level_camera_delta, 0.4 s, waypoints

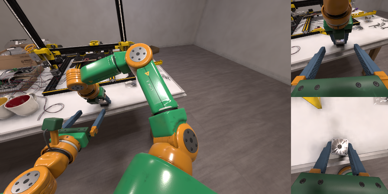R -216 370 354, -3 89 45, 100 0 7, 42. L -209 303 230, -6 30 95, 100 0 6, 80. Camera 392, 0 69 73, 100 0 0

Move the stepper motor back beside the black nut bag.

R505479515500501500490 L500500500500501500501
